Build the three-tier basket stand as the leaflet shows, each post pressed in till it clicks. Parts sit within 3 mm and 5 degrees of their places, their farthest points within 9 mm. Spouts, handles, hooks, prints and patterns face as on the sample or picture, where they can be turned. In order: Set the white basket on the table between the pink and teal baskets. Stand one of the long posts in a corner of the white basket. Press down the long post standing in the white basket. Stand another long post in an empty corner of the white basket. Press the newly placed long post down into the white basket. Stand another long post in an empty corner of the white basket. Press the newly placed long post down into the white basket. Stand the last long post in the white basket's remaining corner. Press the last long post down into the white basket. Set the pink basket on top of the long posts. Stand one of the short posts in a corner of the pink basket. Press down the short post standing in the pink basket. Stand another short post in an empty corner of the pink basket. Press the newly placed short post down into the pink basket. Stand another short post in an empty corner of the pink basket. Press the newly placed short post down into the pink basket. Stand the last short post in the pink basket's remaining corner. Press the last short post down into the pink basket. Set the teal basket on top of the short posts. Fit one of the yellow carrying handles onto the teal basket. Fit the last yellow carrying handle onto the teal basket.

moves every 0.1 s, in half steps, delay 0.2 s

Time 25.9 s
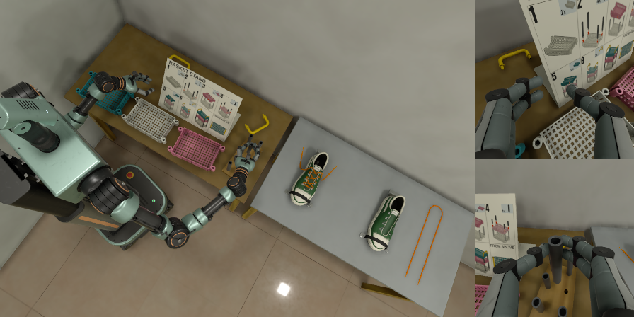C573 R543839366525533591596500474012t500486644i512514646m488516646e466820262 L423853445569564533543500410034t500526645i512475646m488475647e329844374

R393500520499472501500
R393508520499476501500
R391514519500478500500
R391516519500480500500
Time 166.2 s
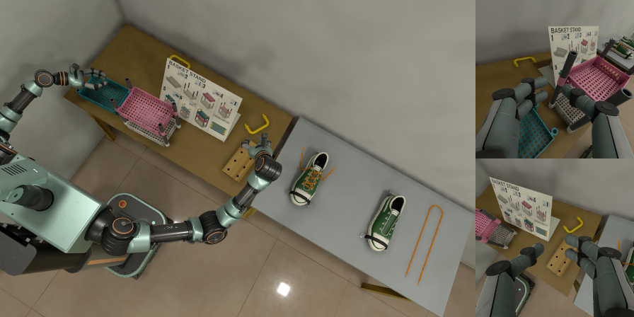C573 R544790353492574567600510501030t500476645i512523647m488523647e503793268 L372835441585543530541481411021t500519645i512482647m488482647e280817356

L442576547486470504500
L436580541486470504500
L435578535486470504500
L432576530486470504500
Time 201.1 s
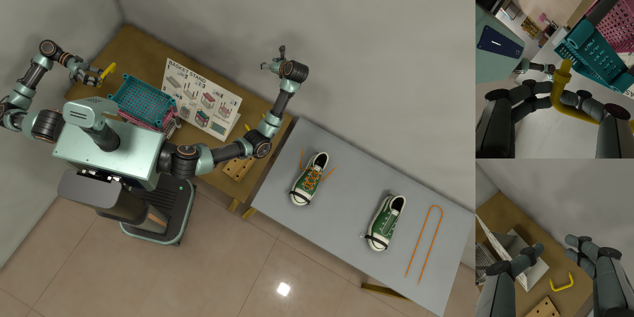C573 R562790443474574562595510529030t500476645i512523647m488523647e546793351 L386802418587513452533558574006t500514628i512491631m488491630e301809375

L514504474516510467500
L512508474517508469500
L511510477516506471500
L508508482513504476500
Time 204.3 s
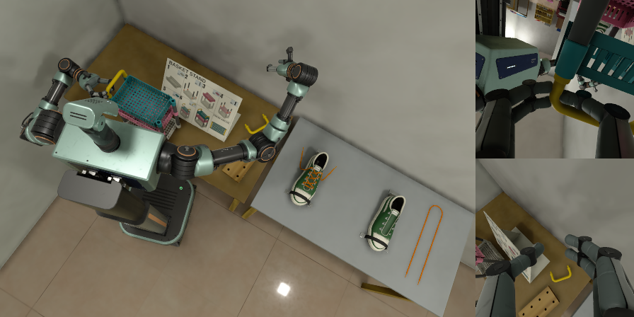C573 R567779434474574562595510529030t500476645i512523647m488523647e551787346 L390812410582489444557527578006t500514628i512491631m488490631e315826368

hold
hold
R496500499
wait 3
Rt500498501i500503500m500503500
Rt500485504i500515503m500515503
Rt500468505i500531504m500531504
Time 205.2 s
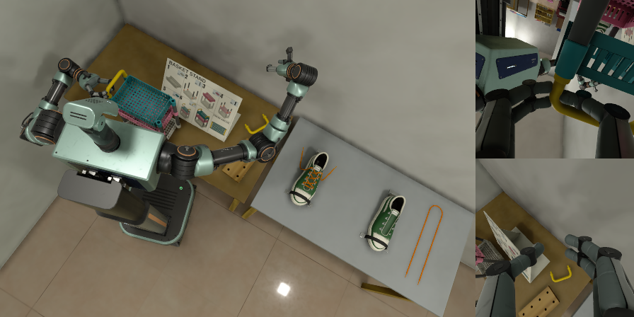C573 R566779434474574562595510529031t500475645i512523647m488523647e551787345 L390812410582489444557527578006t500514628i512491631m488490631e315826368

Rt500457500i500543500m500543500
Rt500467497
Rt500480496i500522496m500522496
Rt500489497i500510497m500510497
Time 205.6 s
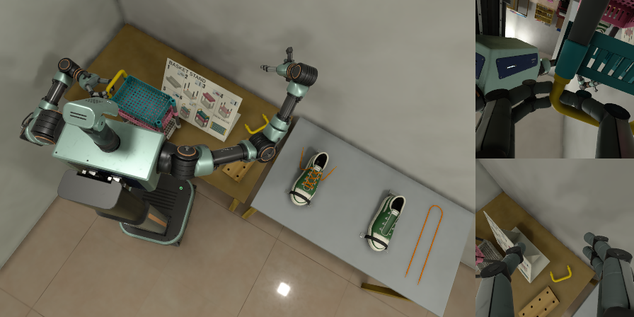C573 R566779434474574562595510529112t500434649i512564650m488564650e551787345 L390812410582489444557527578006t500514628i512491631m488490631e315826368

R498498500t500494498
Rt500498499i500502499m500502499
R497508497498504500500t500509500i500493500m500493500 Lt500492496i500508496m500508496
R498524492494508500500t500512500i500488500m500488500 L498506499t500501500i500501500m500501500
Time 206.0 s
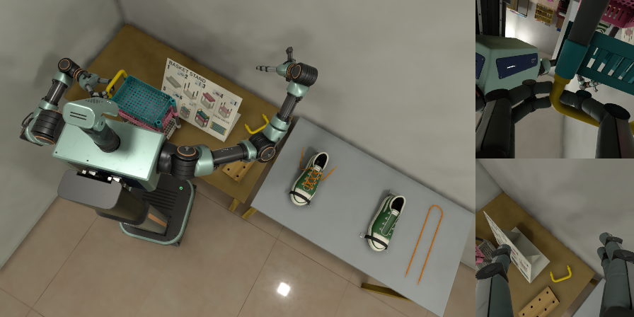C573 R566780434474574562595510528126t500425646i512573647m488573647e551787346 L390812410582489444557527578006t500514628i512491631m488490631e315826368

R500542490490514500500t500511500i500489500m500489500 L498504499t500501500i500499500m500499500
R499558486488520501500t500508499i500490499m500490499 L499502496t500502500i500498500m500498500
R498568484486522501500t500507499i500490499m500490499 L499498496t500500499i500500499m500500499
R500572482484524500500t500506500i500489500m500489500 Lt500501499i500499499m500499499
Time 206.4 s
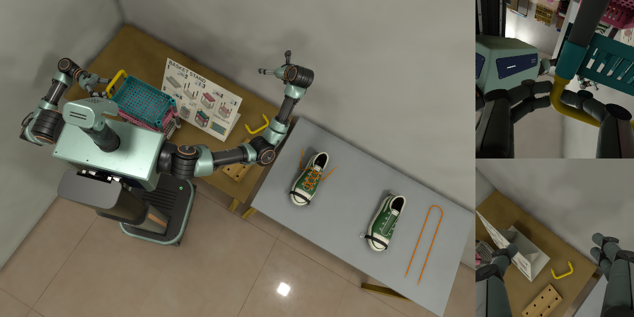C573 R566789432480578559598512518105t500438646i512560647m488560647e551790340 L390812410582489444557528578011t500516628i512489631m488488632e315826368

R500574482484526500500t500506500i500488500m500488500 Lt500506501i500493499m500493499
R499578480484526500500t500507500i500488496m500488496 Lt500507502m500492499
R500576482484526502500t500508500i500488492m500488492 Lt500504502m500495500
R500576482484526502500t500508500i500487485m500487485 Lt500499500
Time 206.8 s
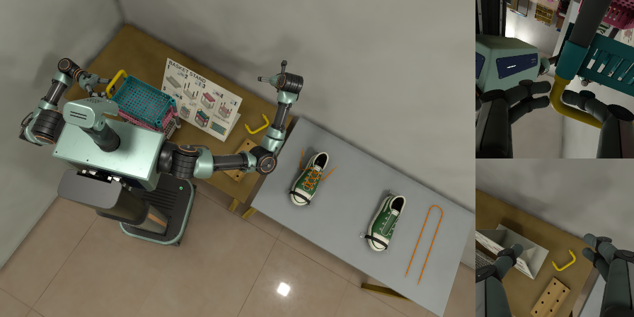C573 R567806429490585552599513497082t500446646i512545646m488545646e551795332 L390812409582489444557528578021t500521629i512484630m488483630e315826368

R498576482484524500500t500509497i500488488m500489488 Lt500497500
R500576482482524500500t500509493i500490492m500490492 Lm500501500
R500574484482526502500t500509490i500491497m500491497
R500578484484526500500t500513486i500494499m500496499
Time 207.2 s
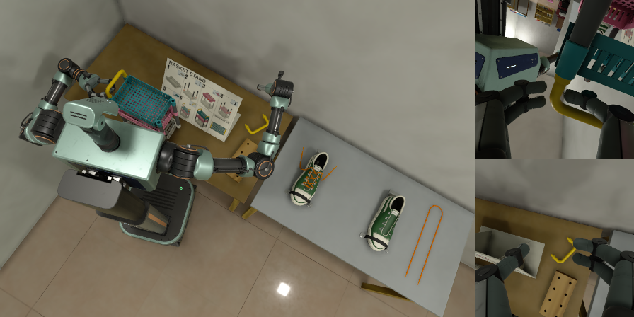C573 R567823425499591541596512476055t500457643i512529631m488530631e548801330 L390812409582489444557528578022t500520629i512482630m488481631e315826368

R500578482484526500500t500511490i500496500m500496500 L490498502t500502500i500497500m500498500
R500576482484526500500t500508494 L478498512
R500576482482524500500t500506498 L467492517t500502500
R500576484482524500500t500505500 L464480519
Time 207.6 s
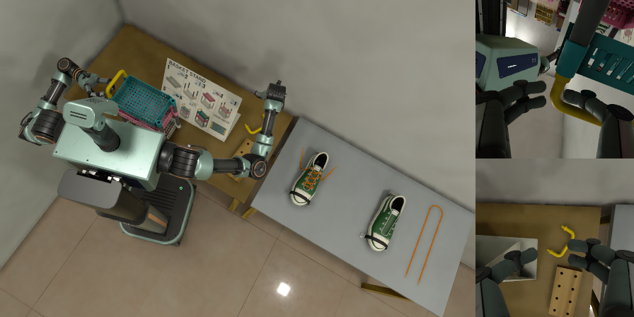C573 R568841421505596529589509456036t500471629i512523631m488524631e543810332 L388812411582489444557528578024t500521629i512480630m488480631e314825369

R500576484484526500500 L478458518t500508500i500493500m500492500
R500578482484526500500 L500430516
R501576481484526500500 L524414523t500506500
R504578483484526500500 L544414536
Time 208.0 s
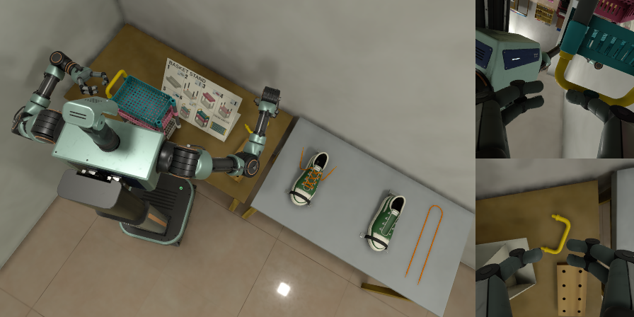C573 R568859417508599514579502439031t500476629i512523631m488523631e535817336 L384803415582489444557528578036t500527629i512474630m488475631e309819374

R502576485484526502500 L556418544
R500576485484524502500 L559418547
R502572485484522500500 L555422546
R502566485485522500500 L552424543
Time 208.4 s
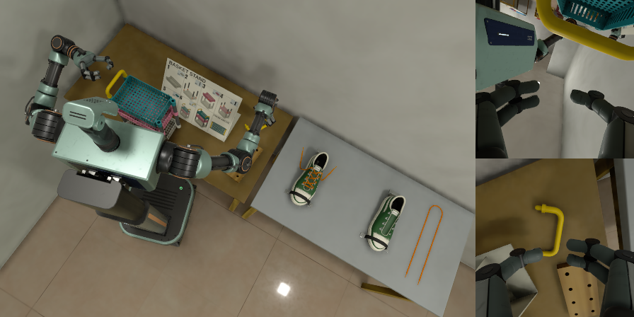C573 R569876414508600500566495425030t500476629i512523631m488523631e529822342 L395785425582489444557528577040t500529629i512472631m488472631e324823388

R501554487489520499500 L544434536
R500540490492514500500 L531452525
R498524492494508500500 L518468514
hold
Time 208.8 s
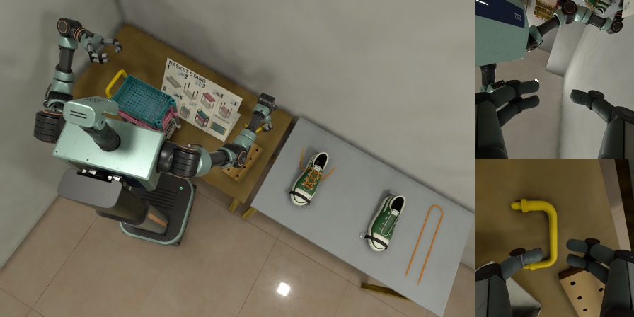C573 R569890411507599489554487417030t500476629i512523631m488523631e525823348 L405770434582489443557528577040t500529629i512472630m488472631e339821402

R498498499
L497500497
hold
R500510498
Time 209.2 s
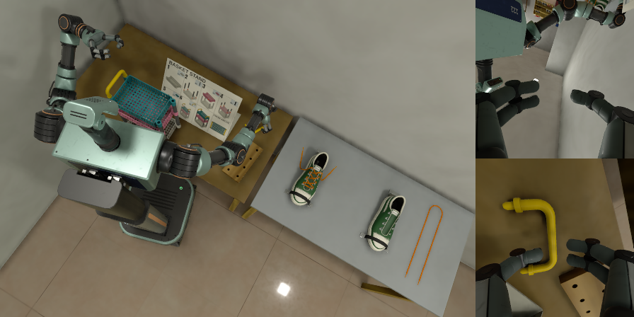C573 R569890410508599488554486417030t500476629i512523631m488523631e524823349 L405769434582489444557528577040t500529629i512472630m488472631e340820403

R500530498
R500540500
R500540500
R500534498
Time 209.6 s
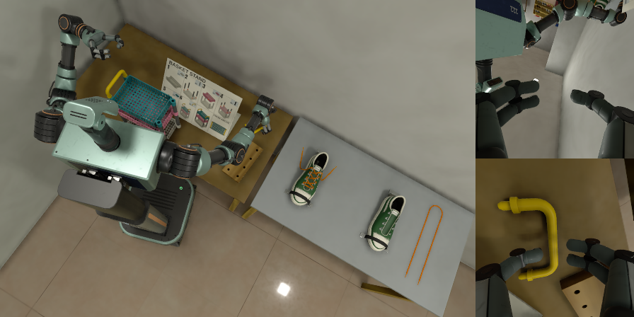C573 R569896411507599488554486417030t500476629i512523631m488523631e523823351 L406769434582489444557528578040t500529629i512472630m488472631e341820403

R500524498
R500514498
R499508496
hold
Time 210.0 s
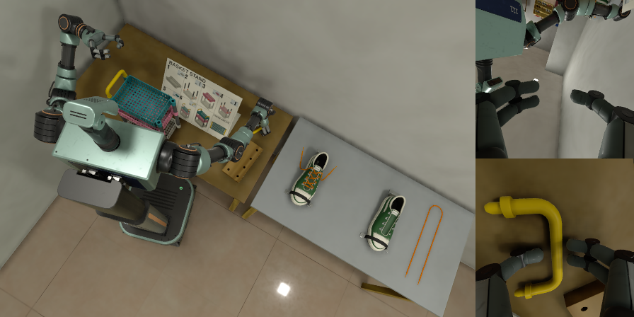C573 R569901411508599489554486417029t500477628i512523631m488523631e522822354 L405769434582489444557528578040t500529629i512472630m488472631e340820403

Rt500498502
Rt500501502i500495500m500495500
R500506494t500502502
Rt500502502i500495500m500495500
Rt500502502i500495500m500495500
